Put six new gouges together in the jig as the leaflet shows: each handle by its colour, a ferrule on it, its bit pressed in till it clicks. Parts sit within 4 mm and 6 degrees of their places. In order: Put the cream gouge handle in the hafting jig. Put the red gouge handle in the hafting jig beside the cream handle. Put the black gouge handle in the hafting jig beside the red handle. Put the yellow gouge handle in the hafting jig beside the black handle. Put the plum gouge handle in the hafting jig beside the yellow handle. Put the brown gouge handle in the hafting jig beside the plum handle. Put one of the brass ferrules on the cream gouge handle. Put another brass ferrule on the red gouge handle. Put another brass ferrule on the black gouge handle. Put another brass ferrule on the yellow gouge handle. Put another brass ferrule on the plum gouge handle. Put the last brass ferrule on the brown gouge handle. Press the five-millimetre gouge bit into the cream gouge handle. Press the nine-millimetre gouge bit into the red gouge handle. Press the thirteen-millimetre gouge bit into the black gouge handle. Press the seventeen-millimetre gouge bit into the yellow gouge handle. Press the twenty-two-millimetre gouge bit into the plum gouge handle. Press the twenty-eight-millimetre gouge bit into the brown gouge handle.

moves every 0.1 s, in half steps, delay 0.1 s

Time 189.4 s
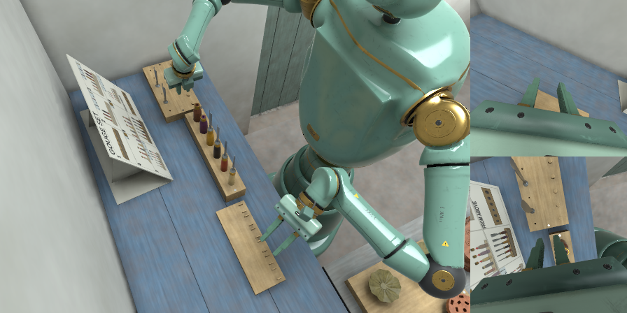C559 R467723452491597523590498544020e500665506 L532715315439560448435500576036e616681292

R433516582482500495500
R433518582482500495500
R434518580482500495500
R441516572484500496500
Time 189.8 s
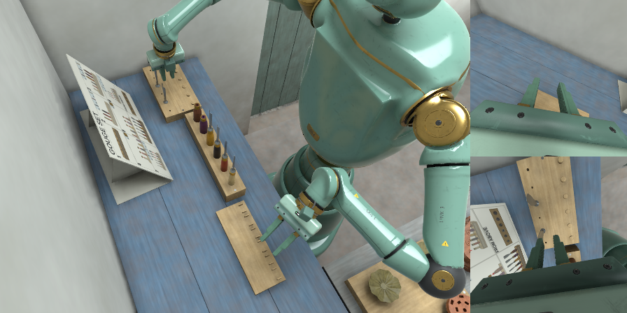C559 R453727470496599511590499544020e506664515 L532715315439560448435500576036e616681292

R449512561487500495500
R464508544490500497500
R477506524494502499500
R491504508
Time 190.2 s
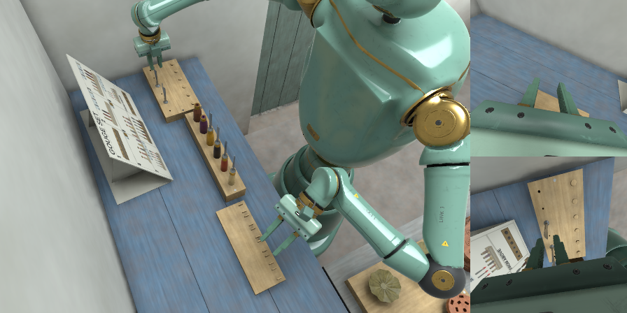C559 R442730483500600501590500544020e506664515 L532715315439560448435500576036e616681292

hold
hold
hold
R500500500
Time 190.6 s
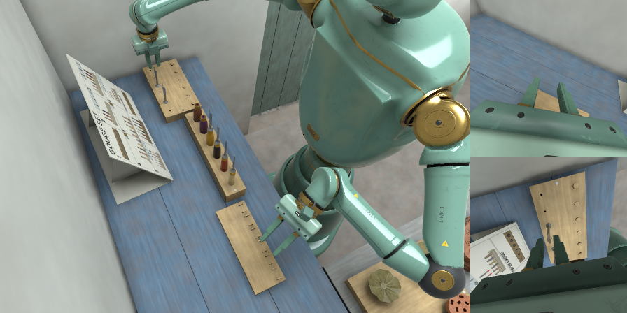C559 R441730485500600500590500543020e506665515 L532715315439560448435500576036e616681292

hold
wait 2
R501514498
R501530498
R501546498
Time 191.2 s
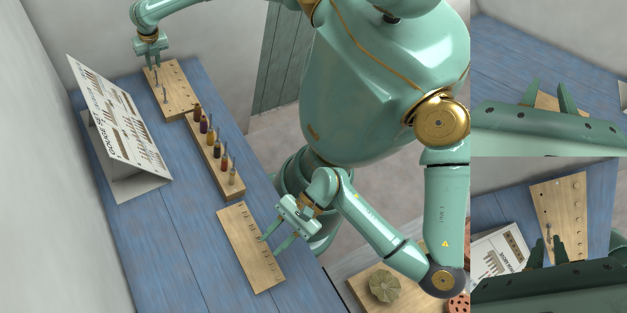C559 R441732484500600500590500543020e506665515 L532715315439560448435500576036e616681292

R500550500
R500544500
R500530500
hold
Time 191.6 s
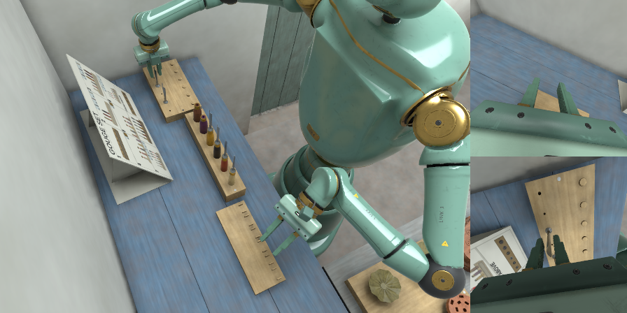C559 R441742484500600500590500543020e505669512 L532715315439560448435500576036e616681292

hold
R500500500
R500500500
R500500500500500500480
hold
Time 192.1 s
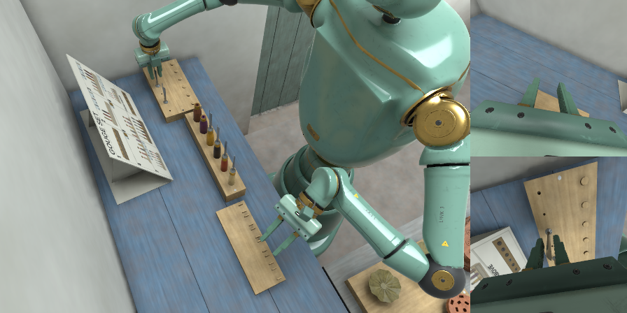C559 R441743484500600500590500543020e505670512 L532715315439560448435500576036e616681292

hold
hold
R500492500
R500478500
R501456498
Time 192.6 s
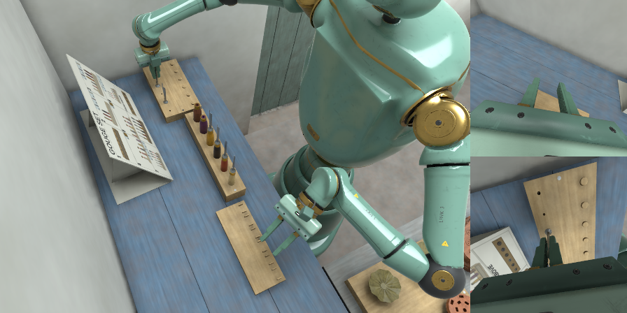C559 R441742484500600500590500543005e505670512 L532715315439560448435500576036e616681292

R503432495
R513422482
R530424464
R544432447
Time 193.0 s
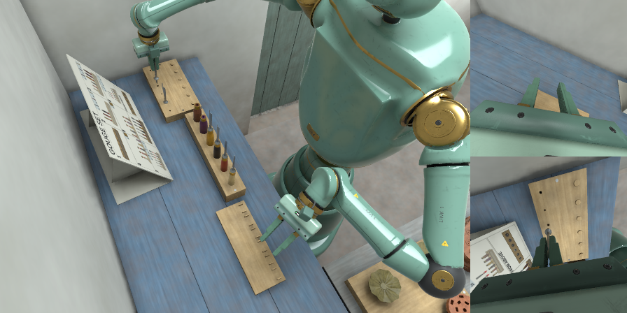C559 R442730483500600500590500543005e506665515 L532715315439560448435500576036e616681292

R553440438
R558452429
R563464425
R565472422
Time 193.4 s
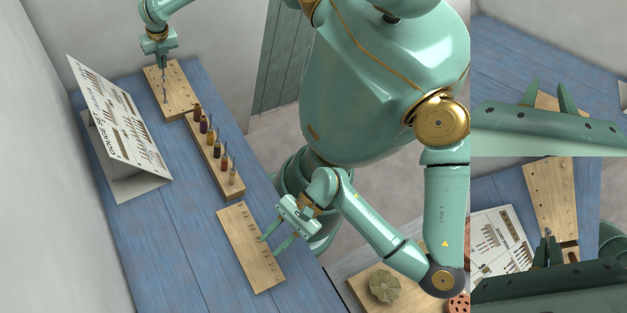C559 R452717470499600500590501543005e507660518 L532715315439560448435500576036e616681292

R565476422
R565480422
R565480422
R565482422
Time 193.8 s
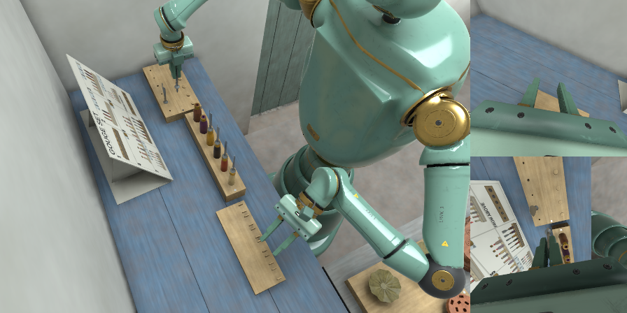C559 R466712454499600500590501543005e504660515 L532715315439560448435500576036e616681292

R563484421
R559488428
R553494435
R541498452
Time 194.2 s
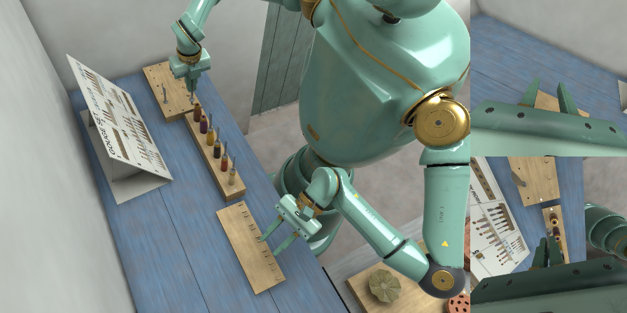C559 R479709438499600500590500543005e499661507 L532715315439560448435500576036e616681292

R527500469
R514502483
hold
hold
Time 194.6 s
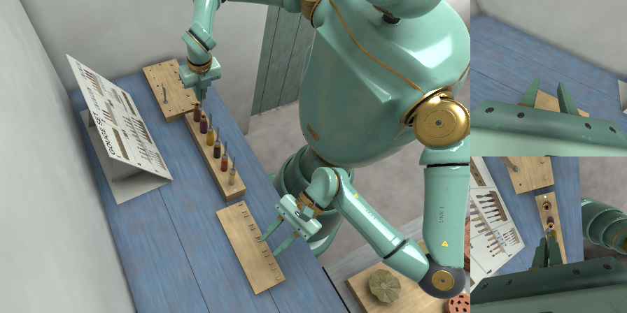C559 R485709430500600500590500543005e496661501 L532715315439560448435500576036e616681292

hold
hold
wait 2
R505504503501498498500
R509508505504498497500
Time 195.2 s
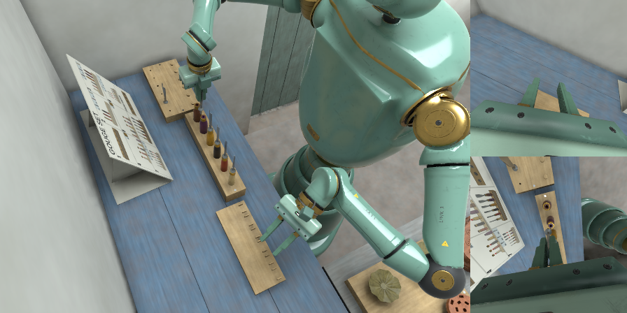C559 R485709430500600500590500543005e496662501 L532715315439560448435500576036e616681292

R509512505
R506510501
R503510502
R502512501
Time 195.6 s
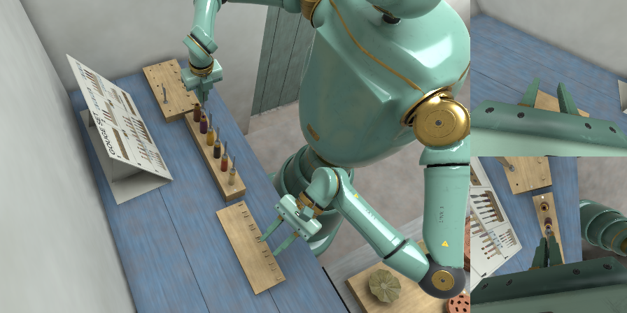C559 R487711431501600502590499544005e496662501 L532715315439560448435500576036e616681292

R500516500
R501518498
R500522500
R500524500
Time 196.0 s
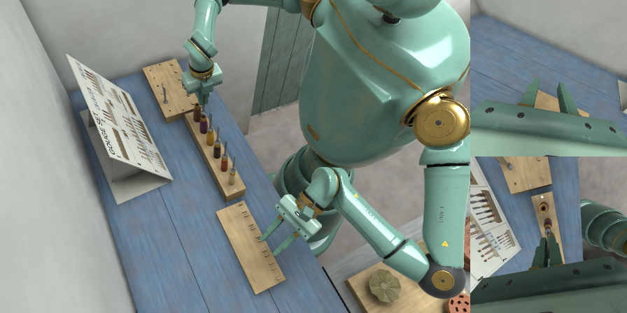C559 R487715431501600502590498544005e497664501 L532715315439560448435500576036e616681292

R500528500
R502532501
R501530503
R499528502
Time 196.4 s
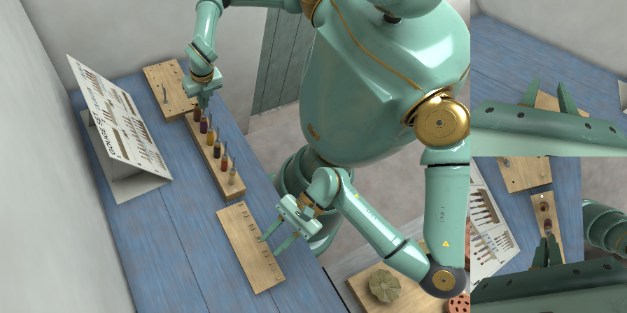C559 R487719430501600501590499544005e498666501 L532714315439560448435500576036e616681292

R499520502
R501518503
hold
hold
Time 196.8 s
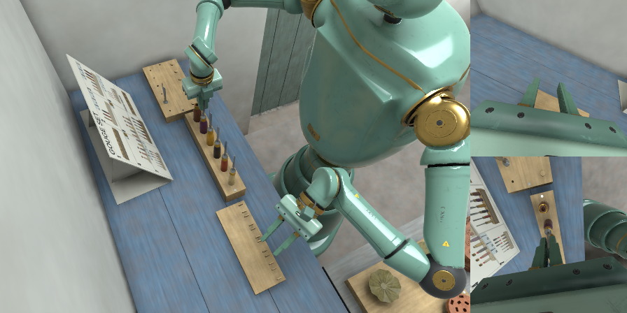C559 R487720430501600501590499544005e498667501 L532715315439560448435499576036e616681292

R499508502
R501500503
R501494503
R501490503
R500490500
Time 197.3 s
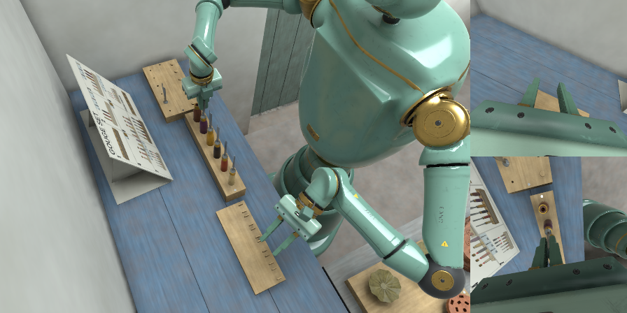C559 R487720431501600501590498544005e498667501 L532715315439560448435500576036e616682292

hold
hold
hold
R500498500502500501500
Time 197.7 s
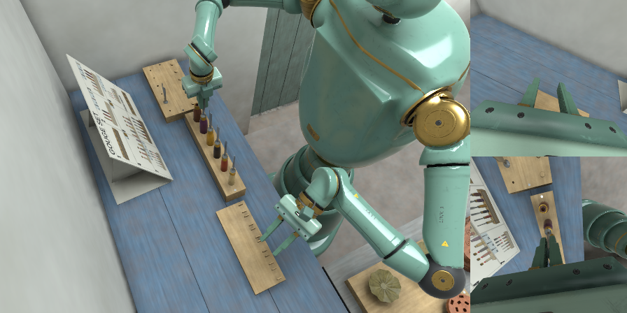C559 R487719431501600501590498544005e498666501 L532715315439560448435500576036e616681292

hold
hold
hold
R499504502
R499508502
